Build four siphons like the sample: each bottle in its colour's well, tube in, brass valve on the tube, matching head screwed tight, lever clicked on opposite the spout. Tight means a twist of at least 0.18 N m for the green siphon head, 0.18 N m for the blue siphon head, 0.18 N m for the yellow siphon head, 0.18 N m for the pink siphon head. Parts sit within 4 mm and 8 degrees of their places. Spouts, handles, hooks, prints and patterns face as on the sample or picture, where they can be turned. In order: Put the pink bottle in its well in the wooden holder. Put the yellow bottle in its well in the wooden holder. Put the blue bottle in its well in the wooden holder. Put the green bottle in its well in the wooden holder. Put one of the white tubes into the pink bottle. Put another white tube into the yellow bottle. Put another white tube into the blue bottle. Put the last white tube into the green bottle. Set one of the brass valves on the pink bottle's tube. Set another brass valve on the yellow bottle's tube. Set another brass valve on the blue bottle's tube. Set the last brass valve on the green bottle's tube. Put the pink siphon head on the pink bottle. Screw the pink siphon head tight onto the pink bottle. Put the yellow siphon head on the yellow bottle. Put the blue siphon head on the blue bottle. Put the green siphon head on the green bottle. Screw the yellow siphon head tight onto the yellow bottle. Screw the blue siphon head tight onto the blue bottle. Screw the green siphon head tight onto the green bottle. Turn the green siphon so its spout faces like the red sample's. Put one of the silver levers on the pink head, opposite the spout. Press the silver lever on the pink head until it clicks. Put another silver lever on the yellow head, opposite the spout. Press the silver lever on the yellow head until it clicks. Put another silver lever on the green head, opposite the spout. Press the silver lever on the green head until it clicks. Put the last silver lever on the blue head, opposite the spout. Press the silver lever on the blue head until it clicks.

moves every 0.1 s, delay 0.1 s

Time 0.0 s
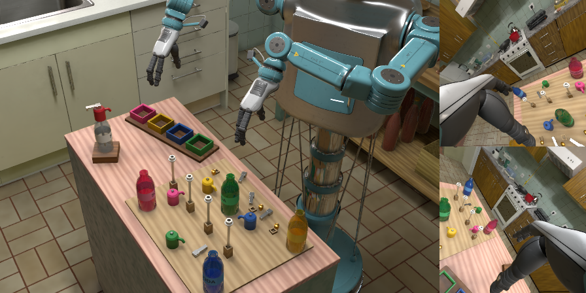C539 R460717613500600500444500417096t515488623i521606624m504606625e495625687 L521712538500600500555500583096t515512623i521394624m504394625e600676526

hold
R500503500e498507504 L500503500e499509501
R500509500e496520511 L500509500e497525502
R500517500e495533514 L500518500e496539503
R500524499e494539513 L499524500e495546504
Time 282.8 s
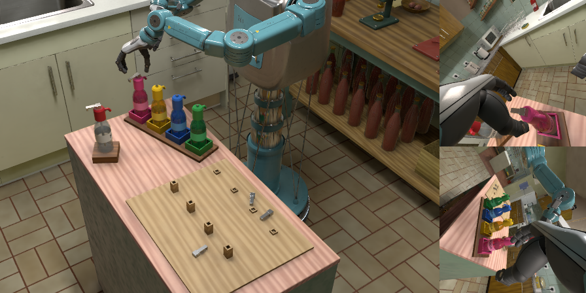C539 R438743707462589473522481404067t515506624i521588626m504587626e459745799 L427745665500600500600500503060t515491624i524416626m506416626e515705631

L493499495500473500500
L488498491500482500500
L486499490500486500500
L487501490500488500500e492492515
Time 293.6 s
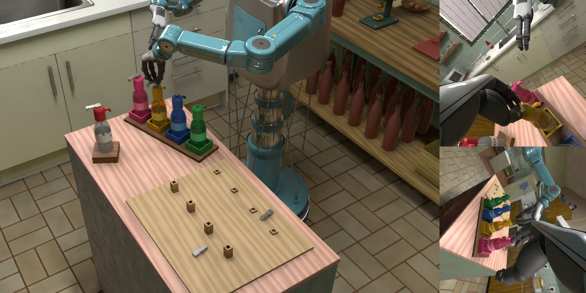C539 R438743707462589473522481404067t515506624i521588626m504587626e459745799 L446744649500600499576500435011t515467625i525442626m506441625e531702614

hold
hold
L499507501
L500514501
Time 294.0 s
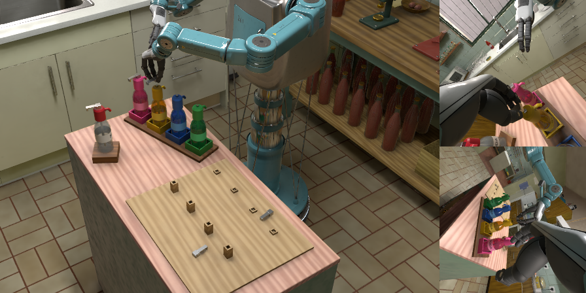C539 R438743707462589473522481404067t515506624i521588626m504587626e459745799 L446743649500600499576500435011t515467625i525442626m506441625e531700614

L500515500
L500511499
L500506500
Lt503491498i498507498m500504499
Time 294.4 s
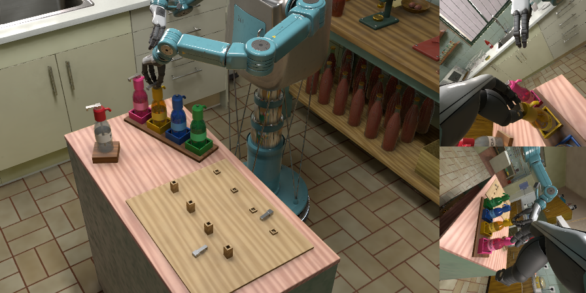C539 R438743707462589473522481404067t515506624i521588626m504587626e459745799 L446749649500600500576500435011t515467625i525442626m506441625e531703614

hold
hold
L500500500500501500500t502493498i499505498m500502499
Lt500497499i500502499m500501499
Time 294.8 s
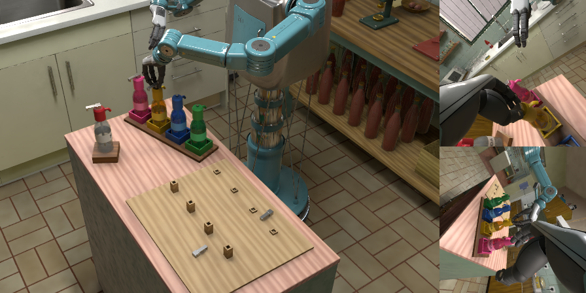C539 R438743707462589473522481404067t515506624i521588626m504587626e459745799 L446749650500600499576500435011t516467625i524442626m507441625e531703614

Lt499500500i500499500m500499500
L500500500500499500500t500501500i500499500m500498500
Lt500502500i500498500m500497500
L500498499t500502500i500498500m500497500
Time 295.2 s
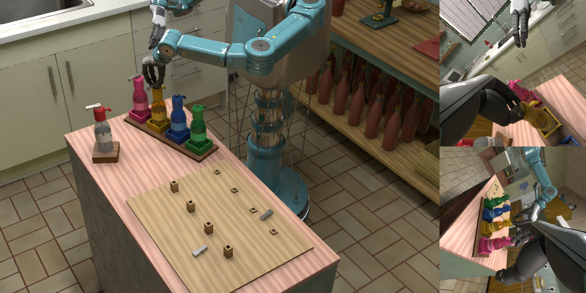C539 R438743707462589473522481404067t515506624i521588626m504587626e459745799 L446749650500600499576500435014t515469625i524440626m507440625e531704614

L500491500t500505500i500493500m500495500
L500484500500497500500t500509499i499489499m500490500
L500488500500481500500t500513499i499485499m500486500
L500496500500465500500t500516500i500484500m500483500
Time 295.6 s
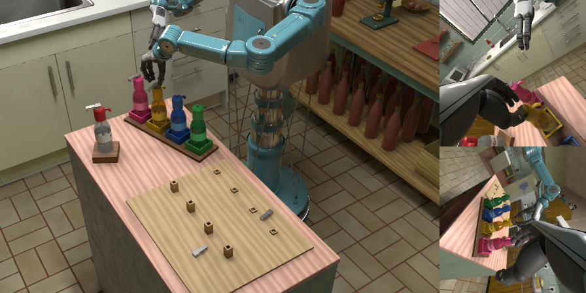C539 R438743707462589473522481404067t515506624i521588626m504587626e459745799 L446745649500600499579499439029t515476625i524431626m507432625e531702614

L500500500500457500500t500513500i500487500m500487500
L500500500500455500500e500485500
L500499501501455500500
L499499501501455501500
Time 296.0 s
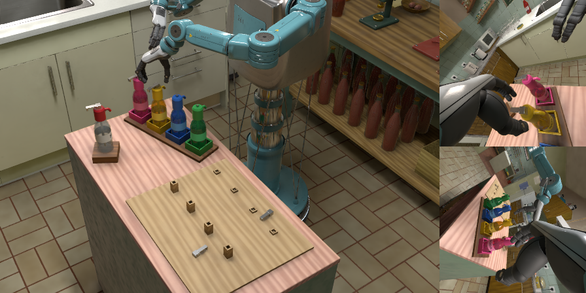C539 R438743707462589473522481404067t515506624i521588626m504587626e459745799 L446745649501600499600499497059t515490624i524416625m507416625e533696612

L499500500500455501500
L499500499500457500500e477495519
L495499494500468500500
L490498489500480500500
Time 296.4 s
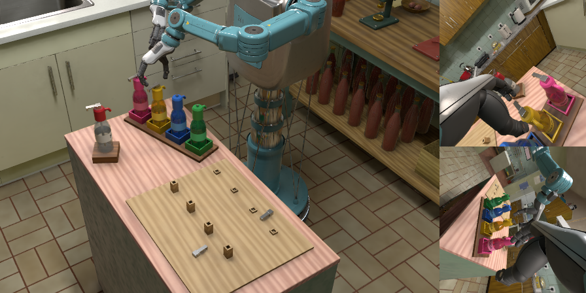C539 R438743707462589473522481404067t515506624i521588626m504587626e459745799 L446745649500600500586500551060t515491624i524416625m507416625e526694618

L489498486500486500500
L489501487500488500500
L491506490500490501500
L494511493500492501500
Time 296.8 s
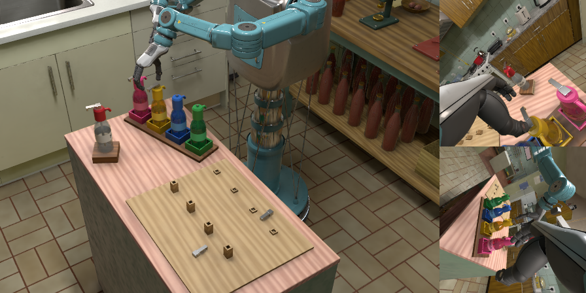C539 R438743707462589473522481404067t515506624i521588626m504587626e459745799 L441744644500600500570500571060t515491624i524416625m507416625e521694623

L498514496
L499514499
L501518500
L501522500499500499500e498507502
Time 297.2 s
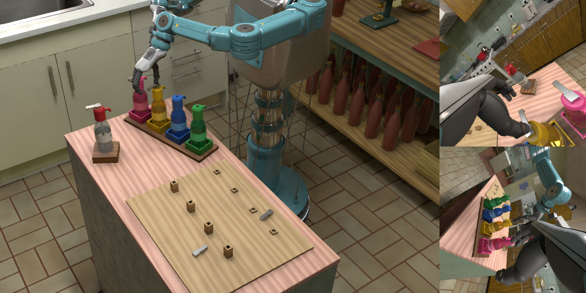C539 R439743707462588473522481404067t515506624i521588626m504587626e459745799 L439747642499600501565500576062t514493624i524416625m507416625e520696624

L501522499t502497501
hold
Lt502496501
Lt502495501
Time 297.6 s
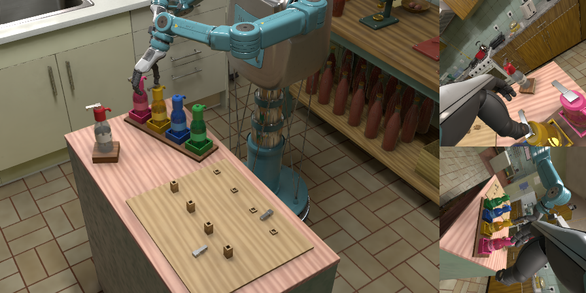C539 R439743707462588473522480404067t515506624i521588626m504587626e460745799 L439748642500600503565498576062t514493624i524416625m507416625e520695624

L502518500t503495501
L502506499t503494501
L502491498
L505478495t502496501
